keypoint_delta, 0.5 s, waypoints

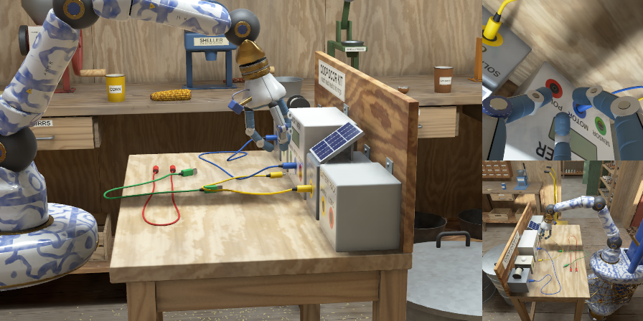R 74 355 1637, 30 95 6, -33 5 94, 26, tips 0 -21 147, 18 11 147, -18 10 147. Base. Camera 474, 0 23 97, 100 1 0

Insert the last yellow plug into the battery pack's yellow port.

R487533650503500502498499509t500500500i500500500m500500500 B500500500
